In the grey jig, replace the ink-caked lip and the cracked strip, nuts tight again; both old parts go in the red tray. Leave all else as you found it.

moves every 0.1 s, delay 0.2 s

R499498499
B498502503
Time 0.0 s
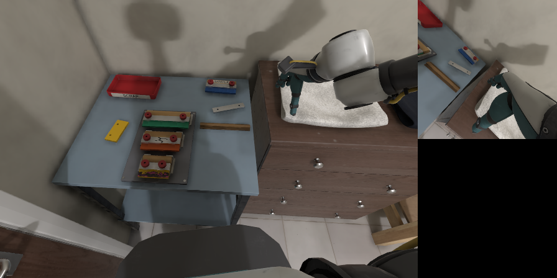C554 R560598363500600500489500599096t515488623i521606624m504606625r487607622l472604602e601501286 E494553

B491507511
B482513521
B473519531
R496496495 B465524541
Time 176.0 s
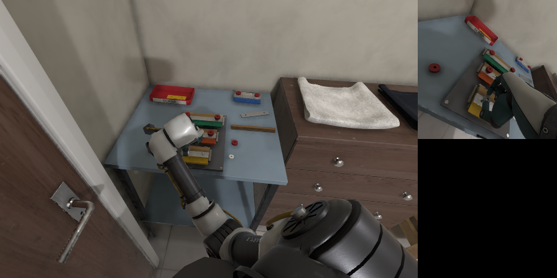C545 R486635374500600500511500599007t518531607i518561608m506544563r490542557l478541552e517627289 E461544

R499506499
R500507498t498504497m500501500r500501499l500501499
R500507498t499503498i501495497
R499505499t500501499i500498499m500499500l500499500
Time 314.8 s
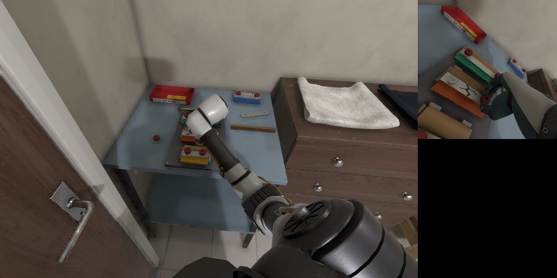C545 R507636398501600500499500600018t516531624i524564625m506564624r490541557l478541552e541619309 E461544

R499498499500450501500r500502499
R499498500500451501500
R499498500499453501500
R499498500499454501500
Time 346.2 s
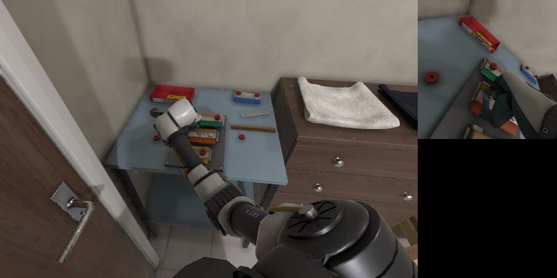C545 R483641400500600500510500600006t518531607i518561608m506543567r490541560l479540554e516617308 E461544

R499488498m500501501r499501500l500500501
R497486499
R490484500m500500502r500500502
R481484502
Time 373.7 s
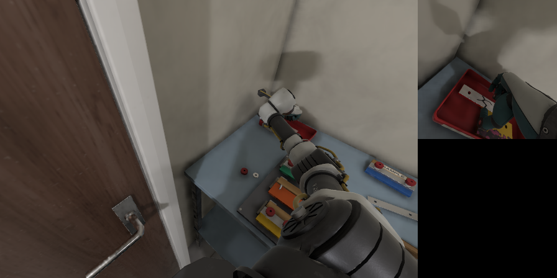C545 R590642424508599507572489569026t516517607i517572608m506544574r490540566l478540558e571596321 E461544

R499487498
R499492499
hold
hold
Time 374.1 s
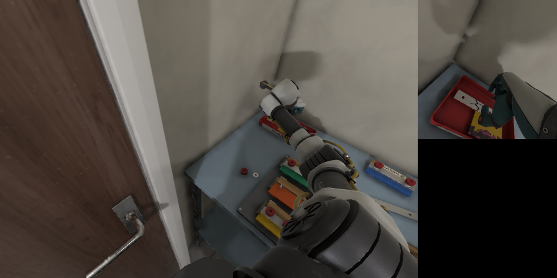C545 R590634424508599507572489569021t517522606i517572608m506544574r490540566l479539559e574593322 E461544

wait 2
R499494498
R498489498500498500500t500497500i500503500
R493480499500494500500
R485473500500489500500
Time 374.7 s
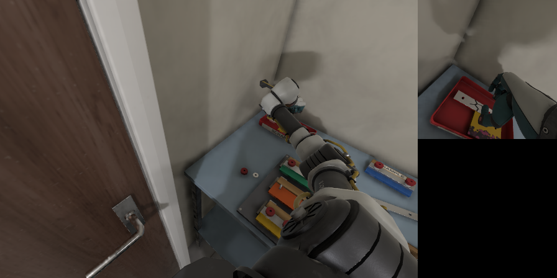C545 R590633424508599507572490569021t517522606i517572608m506544574r490540567l479539560e575592322 E461544

R473469501500481500500
R464468502500475500500
R460471503500472500500
R462475503500473500500
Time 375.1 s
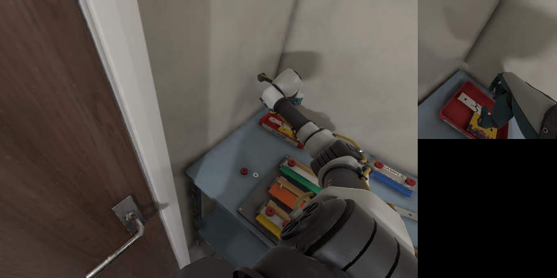C545 R583624425506599508559489580025t517519606i517575608m506544574r490540567l479539560e581587321 E461544

R471482502500479501500
R481488502500486501500
R490493500
hold
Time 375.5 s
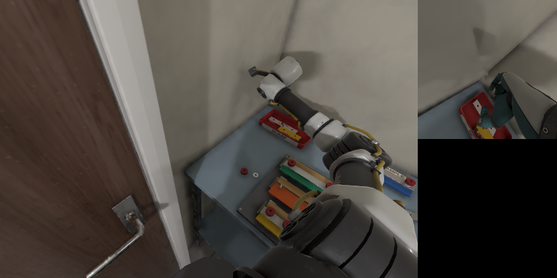C545 R568614427503599510526490596025t517519606i517575608m506544574r490540567l479539560e585581321 E461544

hold
hold
hold
B499501497
B497502488
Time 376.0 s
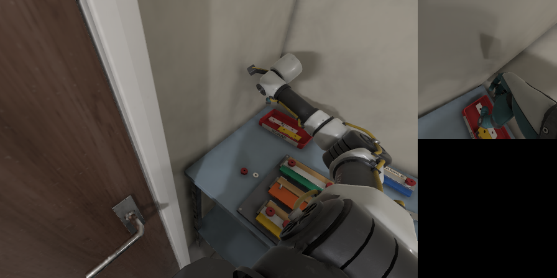C545 R565613427502599510521490597025t517519606i517575608m506544574r490540567l479539560e584581321 E461544

R500498498 B493505476
B489508463
B486510451
R501496495501499500500 B484512442
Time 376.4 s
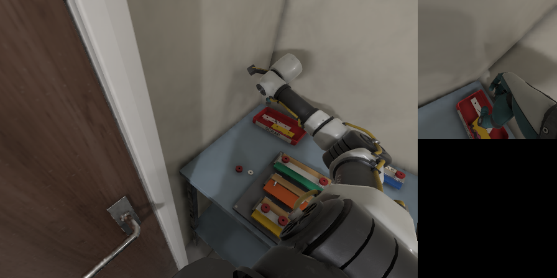C546 R566613426502600510521490597025t517519606i517575608m506544574r490540567l479539560e583581322 E461544

B482514434
R499498499 B481516428
B480516426
B480516425
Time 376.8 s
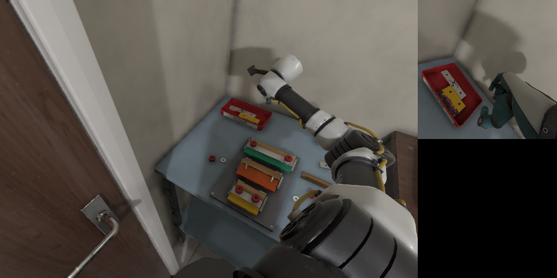C545 R565613427502599510520490597025t517519606i517575608m506544574r490540567l479539560e582580324 E461544

B480516426
B481516428
B482514435
B484512444
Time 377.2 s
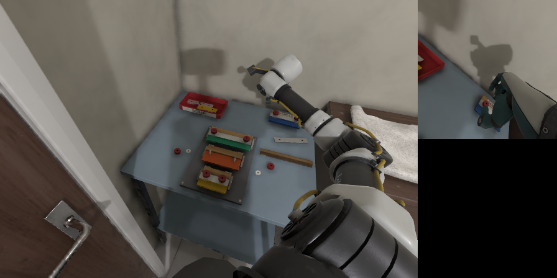C545 R565613427502599510520489597025t517519606i517575608m506544574r490540567l479539560e581581325 E461544

B487510453
B491508464
B494505476
B497502489
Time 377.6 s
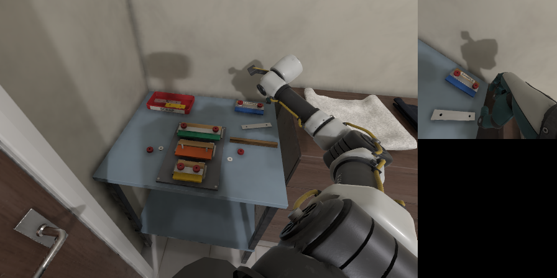C545 R565612428502599511520489597025t517519606i517575608m506544574r490540567l479539560e583581324 E461544

hold
hold
hold
hold
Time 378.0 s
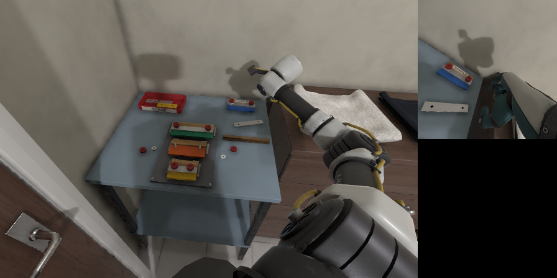C545 R566613427502599510520489597025t517519606i517575608m506544574r490540567l479539560e584581321 E461544

hold
hold
R500498498
hold
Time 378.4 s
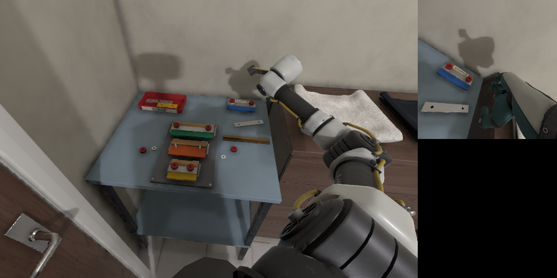C545 R565613427502599510520489597025t517519606i517575608m506544574r490540567l479539560e584581321 E461544

hold
R496503499500497500500
R491509499500494500500
R484518500500489500500
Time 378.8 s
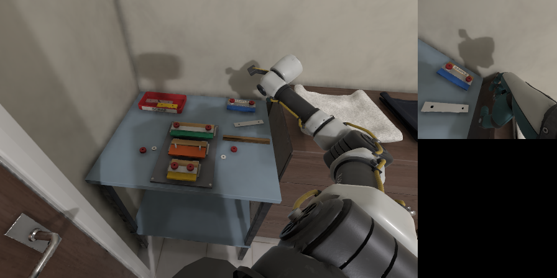C545 R565613427502599510520489598025t517519606i517575608m506544574r490540567l479539560e585581321 E461544

R478526501500484500500
R475533501500482500500
R476535501501482500500
R480533501501485500500
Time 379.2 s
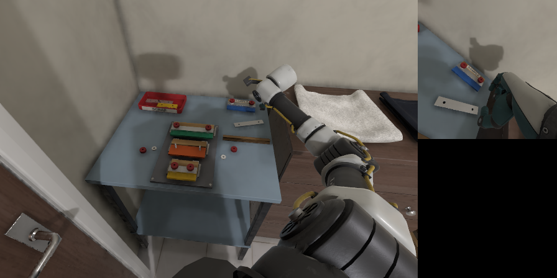C545 R558623428500599510501490599025t517519606i517575608m506544574r490540567l479539560e581586321 E461544

R486528500500490500500
R492519499500495500500
R497510499
hold
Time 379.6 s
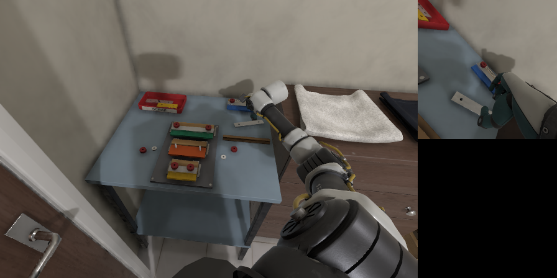C545 R550637428498600510482490598025t517519606i517575608m506544574r490540567l479539560e573595321 E461544

R500499498
hold
hold
hold
R500503497
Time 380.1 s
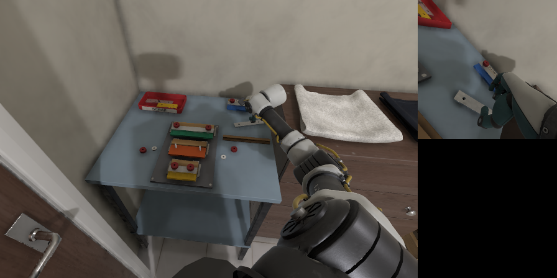C545 R550639429498599510481490598025t517519606i517575608m506544574r490540567l479539560e572596321 E461544

R501508496
R501515494
R501518493
R501517494
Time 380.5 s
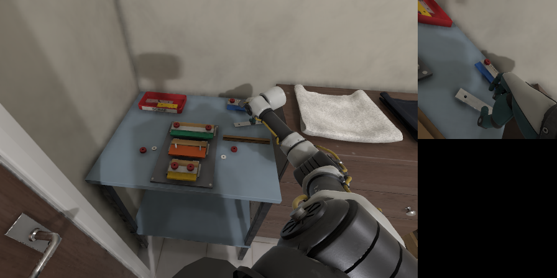C545 R550642428498599510481489598025t517519606i517575608m506544574r490540567l479539560e572597320 E461544

R501513496
R500508498
R499504498
R499500499
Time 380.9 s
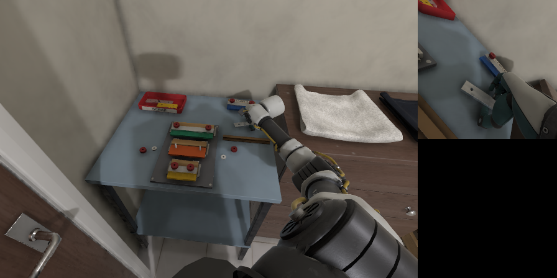C545 R551649426498599510481490598025t517519606i517575608m506544574r490540567l479539560e571600318 E461544

hold
hold
Rt500504500i500495500
hold
Rt500504500i500495500
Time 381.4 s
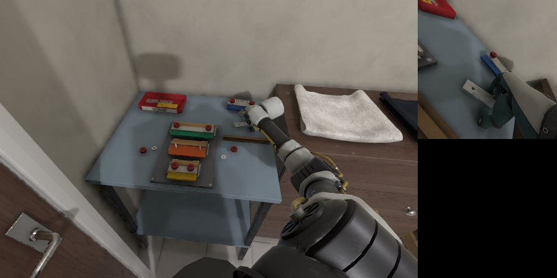C545 R551650426498599510481490598025t517519606i517575608m506544574r490540567l479539560e570601318 E461544

Ri500495500
Rt501502500i501495500
Rt501503500i501495500
Rt501503500i501495500
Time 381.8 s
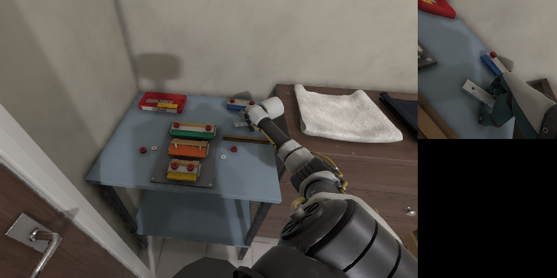C545 R551650426498599510481490598018t516523606i517568608m506544574r490540567l479539560e570601318 E461544

Rt500504500i500495500
Rt499500500i500499499
Rt500503499i501496498m500500499r500500498l500500499
Rt500507497i501493496m500500497r500500497l500500497
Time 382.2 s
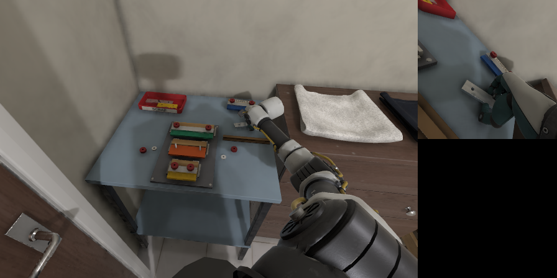C545 R551650426498599510481490598013t517526606i518563608m506544574r490540567l479539560e570601318 E461544

Rt501508497i501492496l501500497
Rt501509497i502490496m500500497r500500497l501501497
Rm500500497r500500497l501501497
Rm500500497
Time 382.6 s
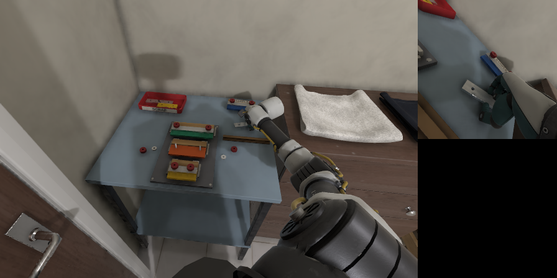C545 R551650426498599510481490598012t517527607i518564608m506544571r490540564l479539557e570601318 E461544

Rt500508496m500500497r500500497l500500498
hold
Rm500500497r499500497l500500498
R500498498
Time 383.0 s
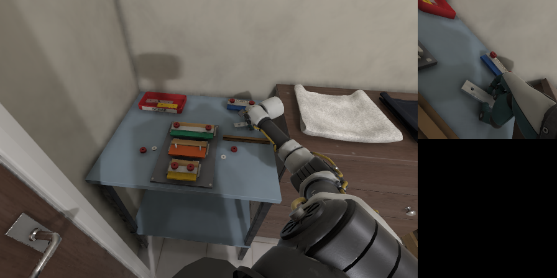C545 R551650426498599510481490598012t518527607i519564608m506544567r491540560l479540554e570600318 E461544

R500496498m500500497r500501498l500501499
R499491499
R499484499
R499475499m500501499r500501499l500501499
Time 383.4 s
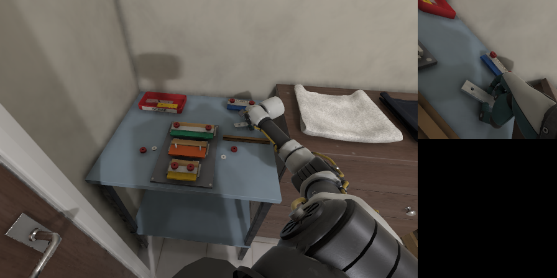C545 R551650426498599510481490598012t518528607i519564608m506544564r490541558l479540552e571600318 E461544

R500470498
R499465498
R497464496r499501499
R489468492500501500500
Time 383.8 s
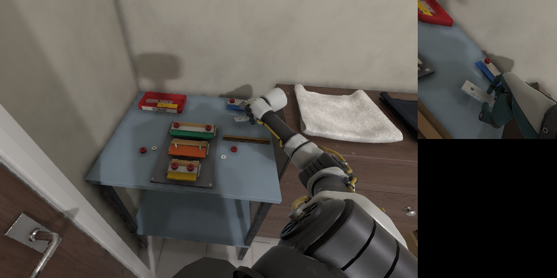C545 R551640426498599510481489598012t518528607i519564609m506545563r490542557l478541551e574597318 E461544

R479475486500502500500
R467483478500504500500
R458488473500505500500
R451491470500506500500
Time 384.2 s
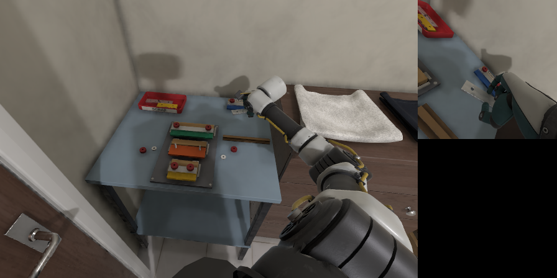C545 R544628422499599511484489598012t518528607i519564609m506545563r490542556l478542551e579592319 E461544

R450492469500506500500
R450495469499506500500
R449497469499506500500
R450500469500506500500
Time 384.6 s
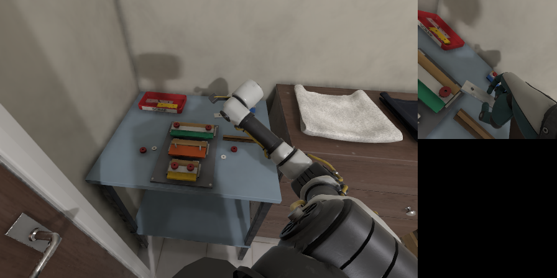C545 R524625410500599511493489599012t518528607i519564609m506545563r490542556l478542551e571603316 E461544

R450502468500506500500
R450503469500506500500
R451503470500506500500
R457505472499505500500
